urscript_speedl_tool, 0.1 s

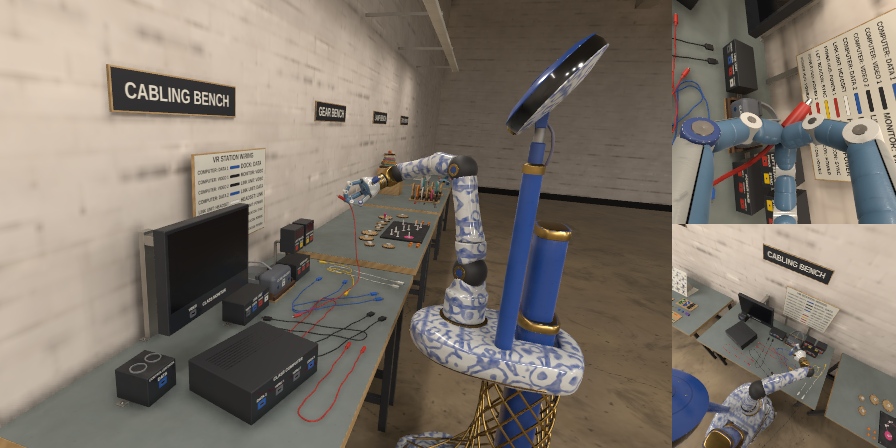R 49 292 1551, -84 41 -36, -53 -46 71, 0, tips 0 -9 133, 5 3 130, -7 6 134. Base. Camera 702, 1 24 97, 100 -6 0

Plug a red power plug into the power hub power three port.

speedl(in_tool([0.103, 0.109, -0.180, -0.50, 0.09, 0.14]), a=5)
rq_move(216)
set_thumb([0.000, 0.000, 0.000])
set_index([0.000, 0.000, 0.000])
set_middle([0.000, 0.000, 0.000])
set_base([0.000, 0.000, 0.00])
